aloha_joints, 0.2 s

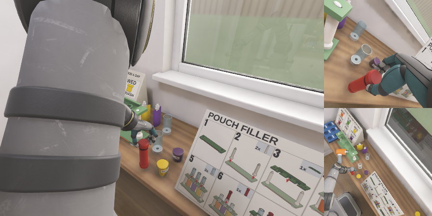R joints -29 32 23 110 -68 51 123, 417 257 134, 0 0 -100, 91 -42 0, 34, tips 12 15 104, 18 61 105, 3 61 105. Torso joints 549. Base. Camera 109 -46 532, 69 51 -51, 61 -79 4
[-0.504, 0.562, 0.394, 1.921, -1.191, 0.896, 2.142, 0.42, 0.012, 0.015, 0.104, 0.018, 0.061, 0.105, 0.003, 0.061, 0.105, 0.549, 0.000, 0.000, 0.000]

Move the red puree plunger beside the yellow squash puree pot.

[-0.513, 0.587, 0.383, 1.914, -1.209, 0.889, 2.164, 0.23, 0.013, 0.028, 0.102, 0.017, 0.054, 0.104, 0.003, 0.057, 0.104, 0.549, 0.000, 0.000, 0.000]
